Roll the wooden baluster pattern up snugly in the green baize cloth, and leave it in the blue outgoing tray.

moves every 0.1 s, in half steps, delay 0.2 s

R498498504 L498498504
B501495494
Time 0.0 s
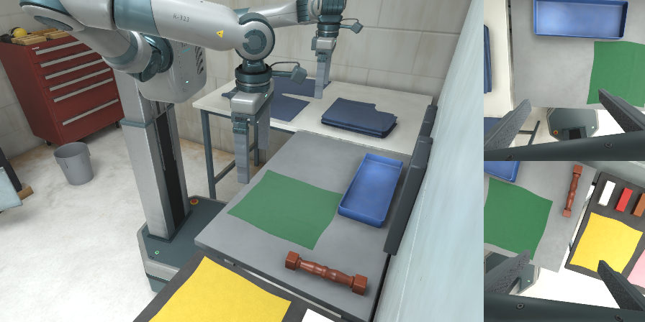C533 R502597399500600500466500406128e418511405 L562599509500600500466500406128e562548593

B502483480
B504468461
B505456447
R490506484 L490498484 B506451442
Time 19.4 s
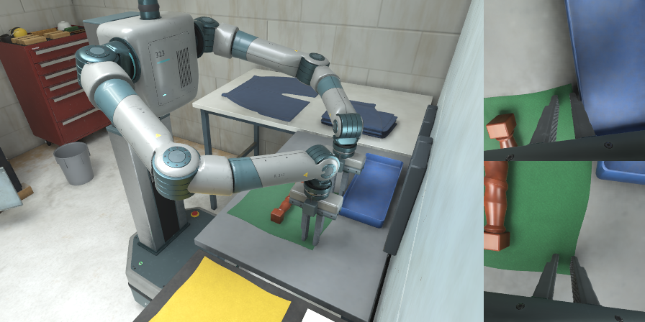C533 R542674412500600500584500445022e459598395 L572674459500600500584500446021e558590542

R494506506500500500494 L494506504500500502495
R492506506 L492506506
R490506506500500500494 L492506508500500500494
R488506506 L490506508
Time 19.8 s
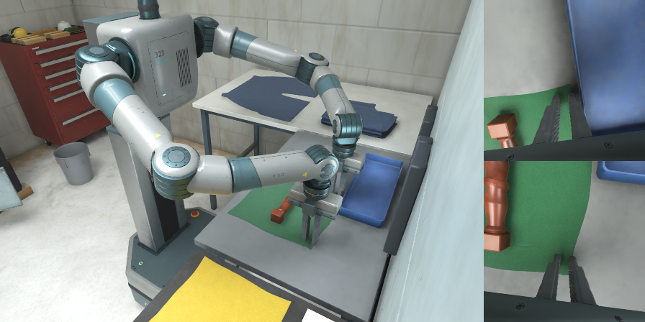C533 R542674412500600500584500445016e458598395 L571674459500600500584500446016e558591542

R488506508500500500495 L490506508500500500495
R488506508500500502495 L490506508500500502495
L492504508
hold
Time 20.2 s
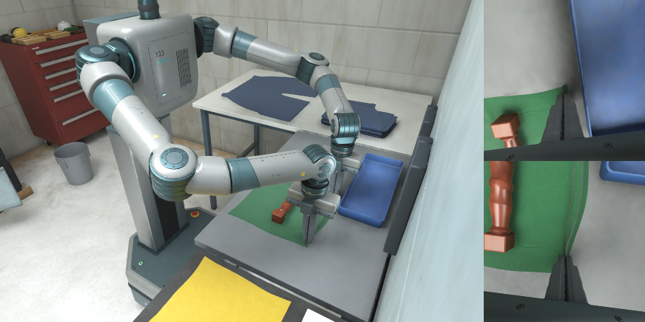C533 R540674413501600500584499446002e457598394 L570674460500600499584500446002e559591543

L496506504
hold
hold
hold
hold
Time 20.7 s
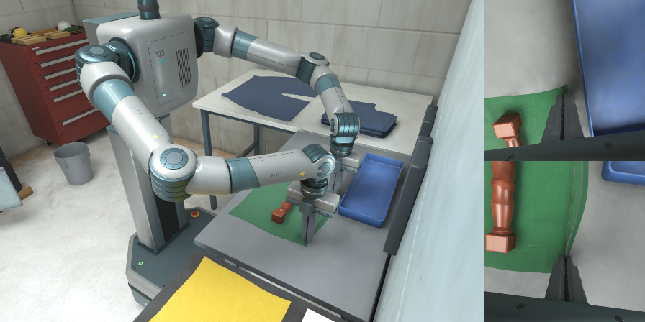C533 R540674413500600500584500445002e457598394 L570674460500600499584500446002e559591544

R492496504 L494496504
R490484506 L492484508
R482462510 L486462512
R478440514 L480438514
R468424519500500498500 L470424520500500498500
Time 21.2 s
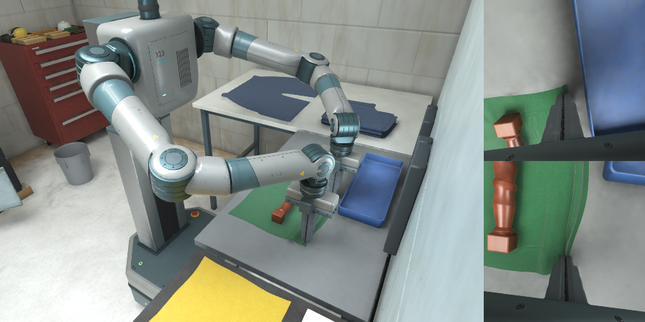C533 R539674414500600500584500445002e456598393 L569673461500600500584500446002e559590545

R460420525 L462420525
R453426531498500496500 L453426531498500496500
R445434535494500492500 L445434535494500492500
R439446541490500486500 L441446541490500486500
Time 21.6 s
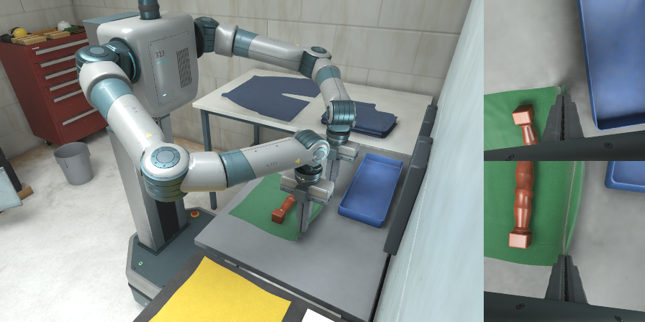C533 R535662416501600500584499445002e452593389 L565662463501600499584499446002e562584549

R435456543486500480500 L435456545486500480500
R431470545484500476500 L431470545484500476500
R429482545482500474500 L429482545482500472500
R431500545482500472500e452516481 L431500545482500472500
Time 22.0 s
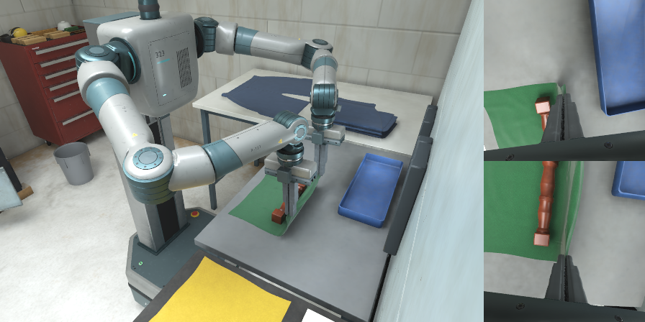C533 R524654423511599492583487446002e444592384 L555653470511599493583487446002e564580558

R435514543482500474500 L435514541482500474500
R443528537484500476500 L445528537484500476500
R453538533486500478500 L453538531484500478500
R464546525486500478500 L464546525486500480500
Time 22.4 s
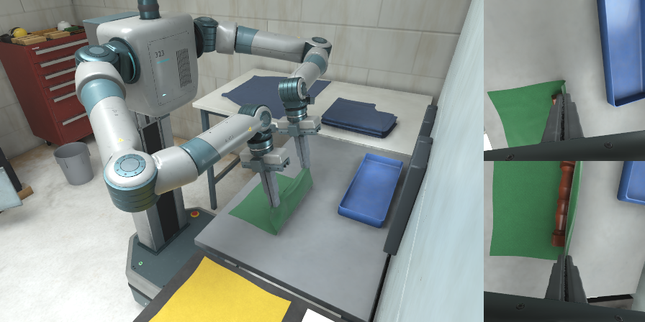C533 R515654429524596484580471448002e437595381 L546654476525596484580471448002e565583564

R474550518486500480500 L472550518486500480500
R484550512486500480500 L482552512486500480500
R490550508488500482500 L490550506486500480500
R494542504490500484500 L494540502488500484500
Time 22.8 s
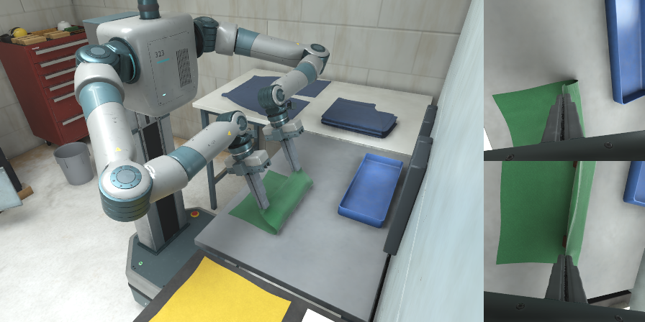C533 R509662433537590476575456451002e433603382 L540662480537590476575456451002e563592565

R498530502492500486500 L498530502492500488500
R498518502
L498508502498500496500
hold
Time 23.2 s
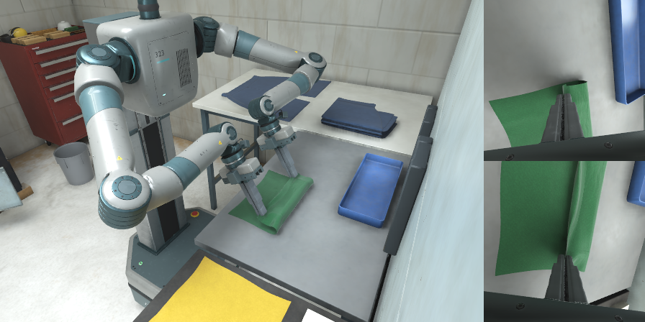C533 R509668433544585472571448453002e430609383 L539668480543586472572448454002e561598565

hold
hold
hold
R498498500498500500516 L498498500498500500516
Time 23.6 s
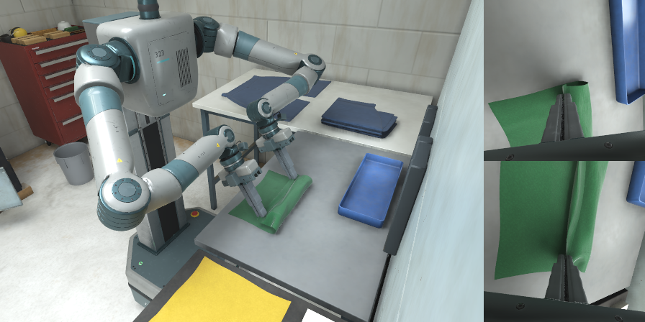C533 R509669433544585471571447453002e430609383 L539669480544585471571447454002e561598565

hold
hold
R500498502
R498494504 L498494502
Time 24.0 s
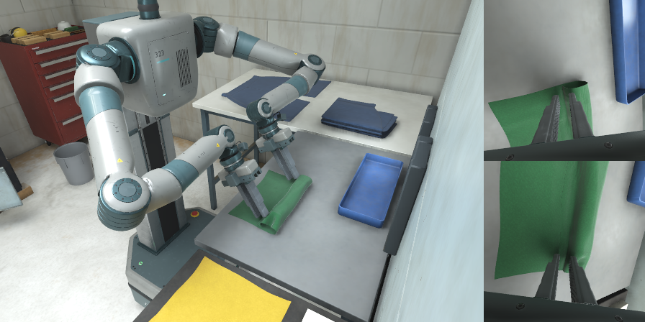C533 R509669433544585471571447454018e430609384 L539669480544585471571447454018e561598565

R496488504 L496488504
R490476504 L492478506502500500500
R482460500502500502500 L486468506504500502500e506476486
R472450486504500504507 L484462496508500510506
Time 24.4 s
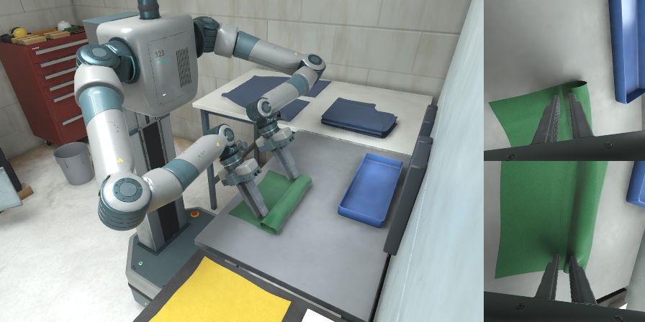C533 R508667433544585471571447454018e431609383 L539667480544585471571447454018e561598566

R463442461506500508500 L484464482514500520500
R455442433508500514508 L485472462521500532507
R449444407512500518500e413416445 L487484444529500544500
R448446387514500520508e397410446 L487492430535500555508
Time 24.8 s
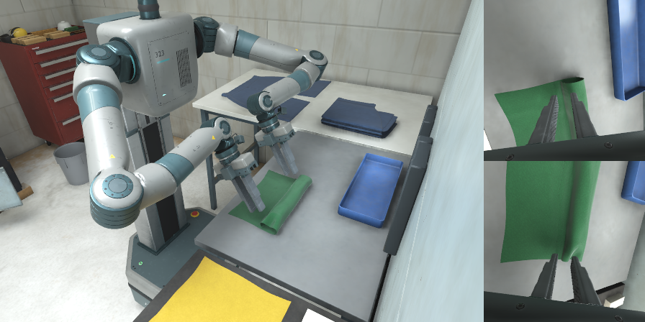C533 R503659429541587473573451452033e426602379 L537662478537590476576456451031e562592561

R446448379516500522500e391410452 L489494422539500561500
R446450381514500522508 L487492418539500563508
R450452389514500520500 L487490418539500563500
R458458405512500516500 L487488422535500559508
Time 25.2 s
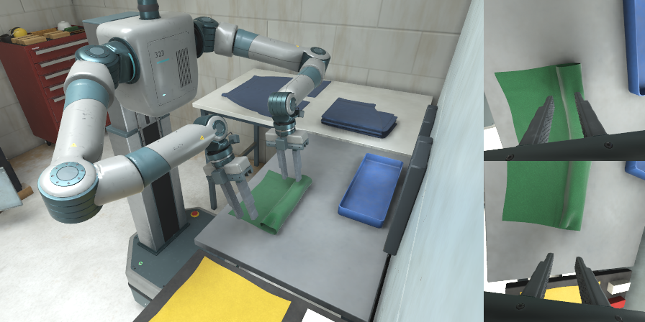C533 R494651408529594481579465449049e409588371 L535662465503600499584497446047e561587548

R469466429508500512500 L487488428533500555500
R477478454506500508500 L489490438527500546500
R488486476 L493492454521498536500
L494494472514498524500
